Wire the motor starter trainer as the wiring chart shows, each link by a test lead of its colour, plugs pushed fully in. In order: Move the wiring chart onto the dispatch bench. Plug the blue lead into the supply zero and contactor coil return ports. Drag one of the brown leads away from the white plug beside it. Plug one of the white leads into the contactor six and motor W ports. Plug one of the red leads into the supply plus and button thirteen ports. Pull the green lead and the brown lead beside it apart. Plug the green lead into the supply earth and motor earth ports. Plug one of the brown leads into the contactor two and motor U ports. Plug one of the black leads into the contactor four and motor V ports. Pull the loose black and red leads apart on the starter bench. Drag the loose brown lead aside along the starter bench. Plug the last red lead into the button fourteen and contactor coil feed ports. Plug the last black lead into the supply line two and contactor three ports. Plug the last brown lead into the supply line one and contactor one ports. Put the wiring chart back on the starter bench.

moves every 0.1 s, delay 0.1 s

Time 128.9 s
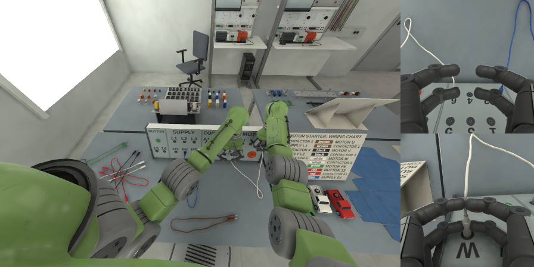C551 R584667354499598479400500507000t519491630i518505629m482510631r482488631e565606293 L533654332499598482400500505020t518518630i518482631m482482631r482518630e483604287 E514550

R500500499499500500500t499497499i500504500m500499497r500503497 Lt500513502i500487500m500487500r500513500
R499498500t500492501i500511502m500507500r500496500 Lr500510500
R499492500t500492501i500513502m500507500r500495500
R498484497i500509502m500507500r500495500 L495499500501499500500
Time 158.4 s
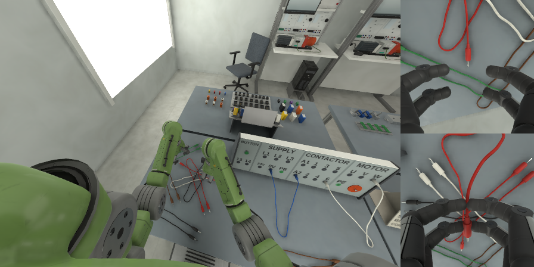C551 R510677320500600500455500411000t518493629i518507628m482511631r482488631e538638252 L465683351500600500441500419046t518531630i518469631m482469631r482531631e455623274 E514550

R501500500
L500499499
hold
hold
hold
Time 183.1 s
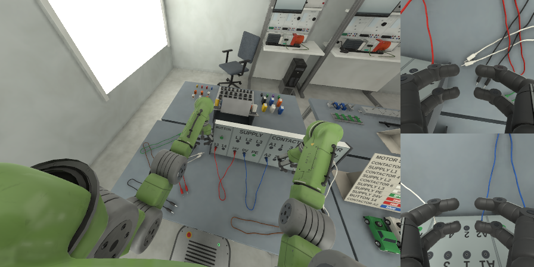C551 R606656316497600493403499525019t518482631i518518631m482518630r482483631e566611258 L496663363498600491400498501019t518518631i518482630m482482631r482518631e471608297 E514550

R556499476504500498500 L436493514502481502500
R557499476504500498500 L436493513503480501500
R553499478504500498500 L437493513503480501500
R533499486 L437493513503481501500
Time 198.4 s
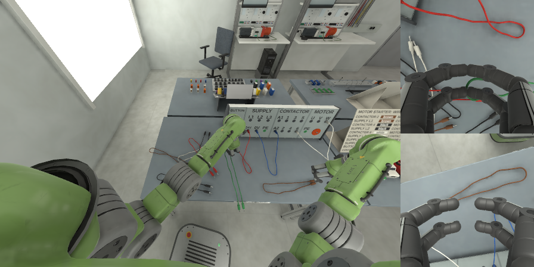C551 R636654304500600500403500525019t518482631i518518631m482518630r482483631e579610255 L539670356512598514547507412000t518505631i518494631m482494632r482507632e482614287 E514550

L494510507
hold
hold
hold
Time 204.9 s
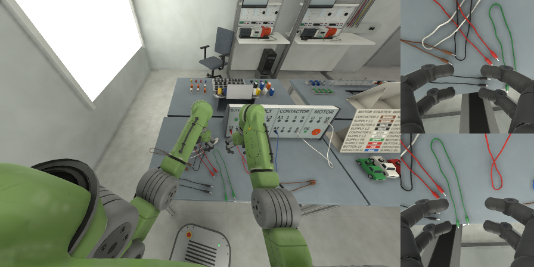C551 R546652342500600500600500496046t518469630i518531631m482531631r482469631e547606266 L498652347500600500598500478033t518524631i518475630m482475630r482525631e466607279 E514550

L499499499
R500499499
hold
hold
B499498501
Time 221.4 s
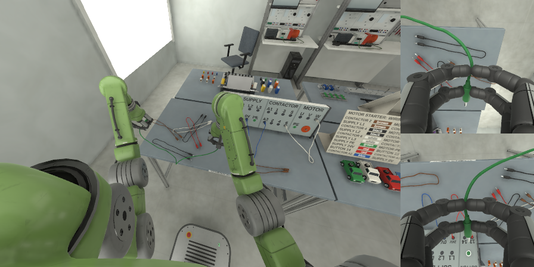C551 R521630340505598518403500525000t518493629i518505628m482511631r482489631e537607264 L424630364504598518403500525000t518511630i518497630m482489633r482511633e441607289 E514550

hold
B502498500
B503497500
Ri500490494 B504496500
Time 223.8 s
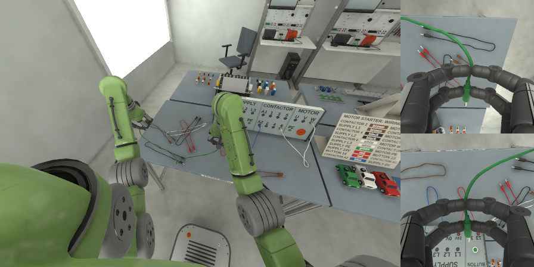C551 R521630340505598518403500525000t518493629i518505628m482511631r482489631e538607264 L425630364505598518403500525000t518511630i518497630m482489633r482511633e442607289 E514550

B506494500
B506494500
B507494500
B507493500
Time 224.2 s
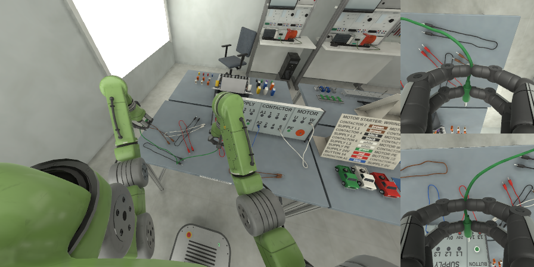C551 R521630340505598518403500525000t518493629i518505628m482511631r482489631e537607264 L425630364504598518403500525000t518511630i518497630m482489633r482511633e441607289 E514550

B508493500
B508492500
B508493500
B507493500
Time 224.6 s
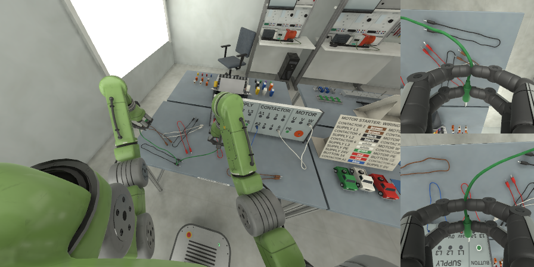C551 R521630340505598518403500525000t518493629i518505628m482511631r482489631e537607264 L425630364505598518403500525000t518511630i518497630m482489633r482511633e441607289 E514550

B506494500
B506494500
B505495500
B504496500
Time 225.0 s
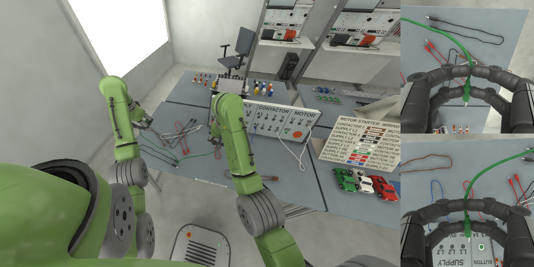C551 R521630340505598518403500525000t518493629i518505628m482511631r482489631e537607264 L424630364504598518403500525000t518511630i518497630m482489633r482511633e441607289 E514550

B503497500
hold
hold
B501499500
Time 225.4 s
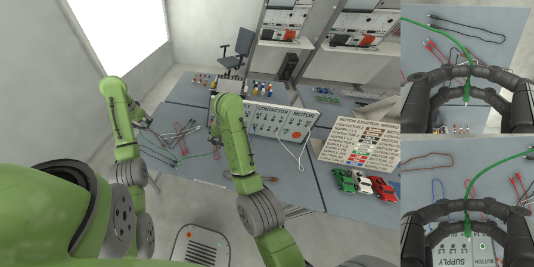C551 R521630340505598518403500525000t518493629i518505628m482511631r482489631e537607264 L424630364504598518403500525000t518511630i518497630m482489633r482511633e441607289 E514550

B502498500
B503497501
B504496500
B505495500
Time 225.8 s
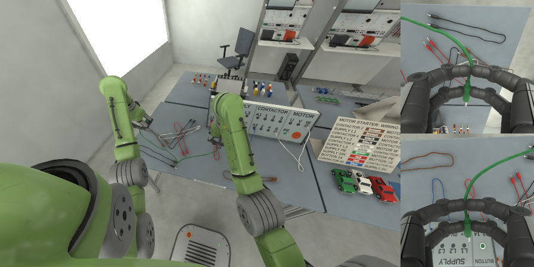C551 R521630340505598518403500525000t518493629i518505628m482511631r482489631e538607265 L425630365505598518403500525000t518511630i518497630m482489633r482511633e442607290 E514550

B506494500
B507494500
B507493500
B507493500
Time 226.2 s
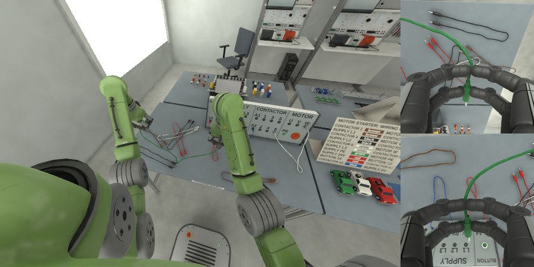C551 R521630340505598518403500525000t518493629i518505628m482511631r482489631e537607264 L425630364504598518403500525000t518511630i518497630m482489633r482511633e441607289 E514550

B508493500
B508493500
B507493500
B507493500
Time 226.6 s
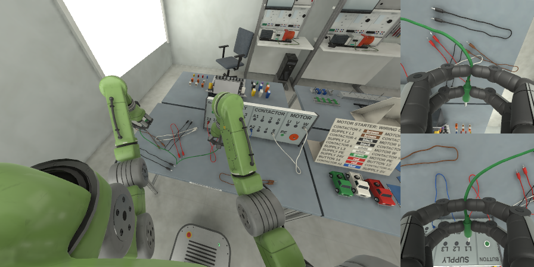C551 R521630340505598518403500525000t518493629i518505628m482511631r482489631e537607264 L424630364504598518403500525000t518511630i518497630m482489633r482511633e441607289 E514550

B507494500
B506495500
B504496500
B503496500
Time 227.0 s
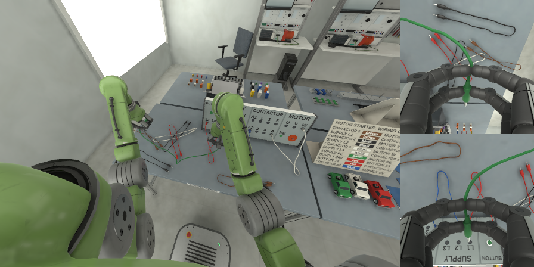C551 R521630340505598518403500525000t518493629i518505628m482511631r482489631e537607264 L424630364504598518403500525000t518511630i518497630m482489633r482511633e441607289 E514550

B502497500
Ri500490494
B501500500
B502499500
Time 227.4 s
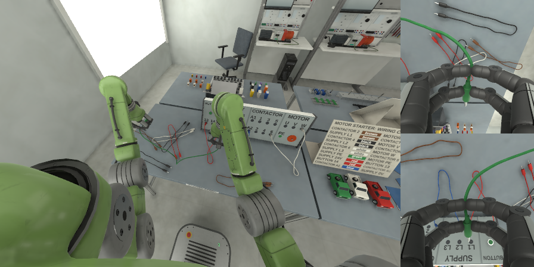C551 R521630340505598518403500525000t518493629i518505628m482511631r482489631e537607264 L424630364504598518403500525000t518511630i518497630m482489633r482511633e441607289 E514550

B503498500
B503496500
B504495500
B506495500
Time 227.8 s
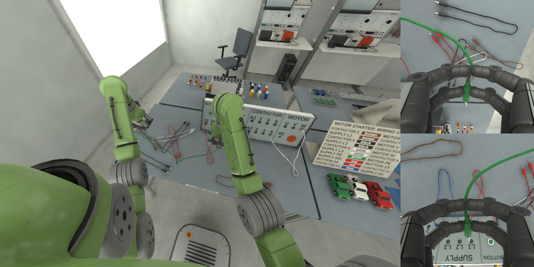C551 R521630340505598518403500525000t518493629i518505628m482511631r482489631e538607264 L425630364505598518403500525000t518511630i518497630m482489633r482511633e442607289 E514550

B507494500
B507493500
B507493500
Rt500506496 B507493500
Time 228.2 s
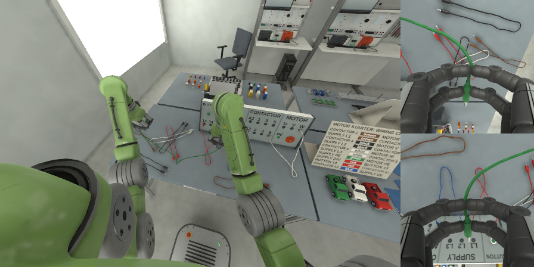C551 R521630340505598518403500525000t518493629i518505628m482511631r482489631e537607264 L425630364504598518403500525000t518511630i518497630m482489633r482511633e441607289 E514550

B508493500
B508493501
B507493500
B506493500
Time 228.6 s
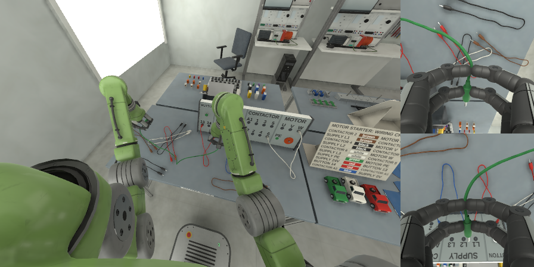C551 R521630340505598518403500525000t518493629i518505628m482511631r482489631e537607264 L424630364504598518403500525000t518511630i518497630m482489633r482511633e441607289 E514550

B506494500
B505495500
B504496500
B503498500
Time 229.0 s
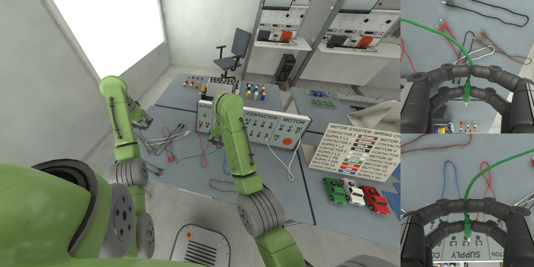C551 R521630340505598518403500525000t518493629i518505628m482511631r482489631e537607264 L424630364504598518403500525000t518511630i518497630m482489633r482511633e441607289 E514550

B502499500
hold
B501499500
B502498500
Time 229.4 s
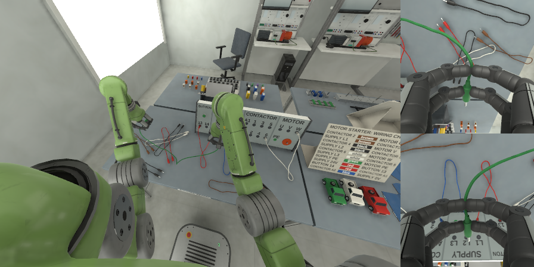C551 R521630340505598518403500525000t518493629i518505628m482511631r482489631e537607264 L424630364504598518403500525000t518511630i518497630m482489633r482511633e441607289 E514550

B503497500
B504496500
B505495500
B506494500
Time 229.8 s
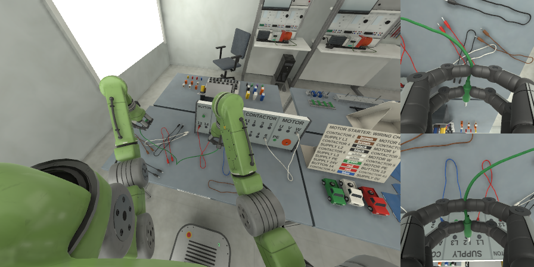C551 R521630340505598518403500525000t518493629i518505628m482511631r482489631e537607265 L425630365504598518403500525000t518511630i518497630m482489633r482511633e442607290 E514550

B507493500
B508493500
B508493500
B508493500
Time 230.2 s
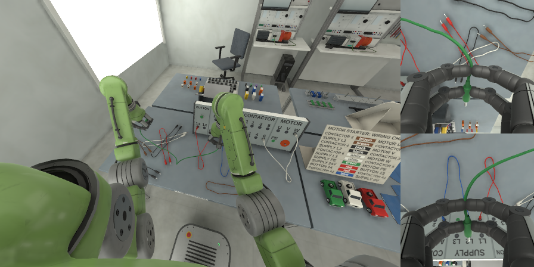C551 R521630340505598518403500525000t518493629i518505628m482511631r482489631e537607264 L425630364504598518403500525000t518511630i518497630m482489633r482511633e441607289 E514550

B507493500
B507493500
B507493500
B506494501
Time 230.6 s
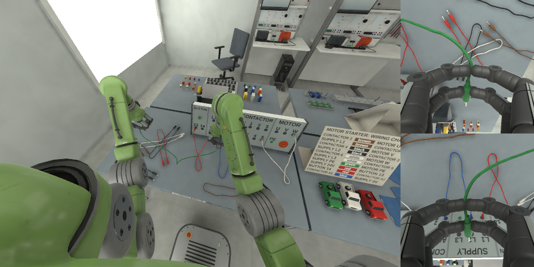C551 R521630340505598518403500525000t518493629i518505628m482511631r482489631e537607264 L424630364504598518403500525000t518511630i518497630m482489633r482511633e441607289 E514550

B505495500
B504496500
B504497500
B502498500
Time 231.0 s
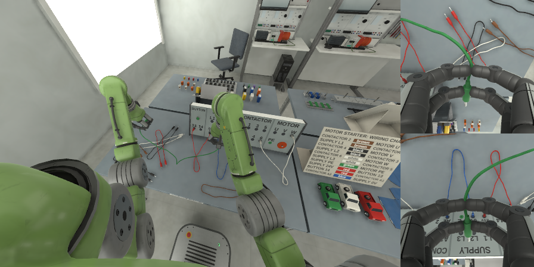C551 R521630340505598518403500525000t518493629i518505628m482511631r482489631e537607264 L424630364504598518403500525000t518511630i518497630m482489633r482511633e441607289 E514550

hold
B501499500
B502498500
B503497500
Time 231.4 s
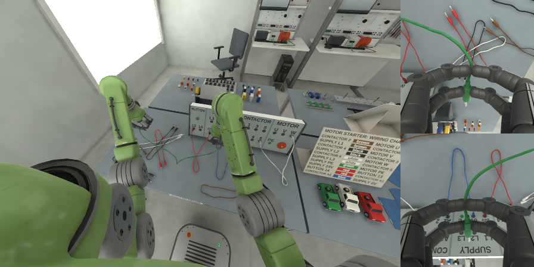C551 R521630340505598518403500525000t518493629i518505628m482511631r482489631e537607264 L424630364504598518403500525000t518511630i518497630m482489633r482511633e441607289 E514550

B504497500
B505496500
B506494500
B506493500
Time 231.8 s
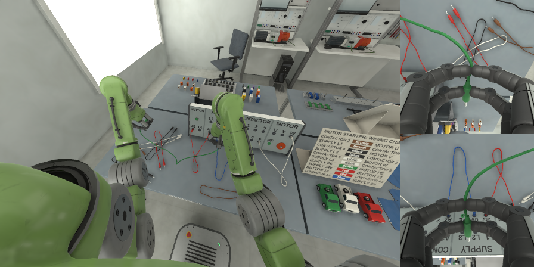C551 R521630340505598518403500525000t518493629i518505628m482511631r482489631e537607265 L425630365504598518403500525000t518511630i518497630m482489633r482511633e441607289 E514550

B507493500
B508493500
B508493500
B507493500
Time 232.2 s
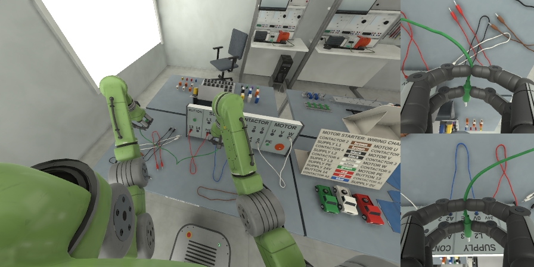C551 R521630340505598518403500525000t518493629i518504628m482511631r482489631e537607264 L425630364504598518403500525000t518511630i518497630m482489633r482511633e441607289 E514550

B507493500
B507493501
B507494501
B506495500
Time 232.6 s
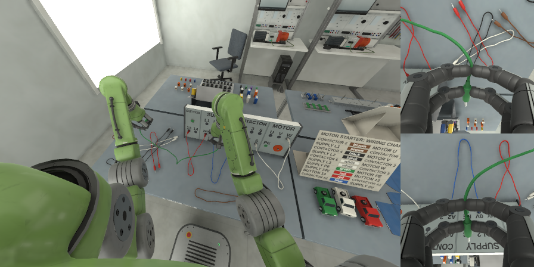C551 R521630340505598518403500525000t518493629i518504628m482511631r482489631e537607264 L424630364504598518403500525000t518511630i518497630m482489633r482511633e441607289 E514550

B505495499
B503496500
B502498500
hold
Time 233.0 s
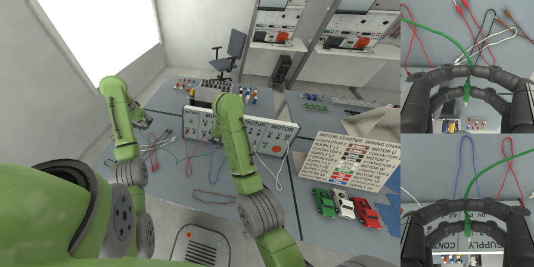C551 R521630340505598518403500525000t518493629i518504628m482511631r482489631e537607264 L424630364504598518403500525000t518511630i518497630m482489633r482511633e441607289 E514550

B501499500
hold
B502498500
B504497500
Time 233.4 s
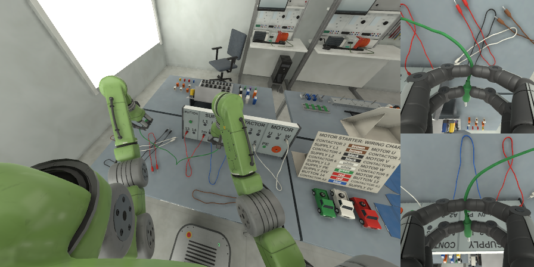C551 R521630340505598518403500525000t518493629i518504628m482511631r482489631e537607264 L424630364505598518403500525000t518511630i518497630m482489633r482511633e441607289 E514550

B505495500
B506494500
B507493500
B507493500
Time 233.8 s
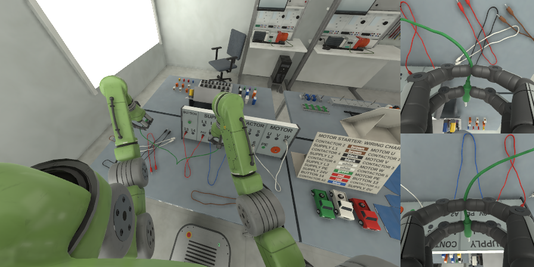C551 R521630340505598518403500525000t518493629i518504628m482511631r482489631e537607264 L425630365504598518403500525000t518511630i518497630m482489633r482511633e441607289 E514550

B507493500
B507493500
B508493500
B508493500
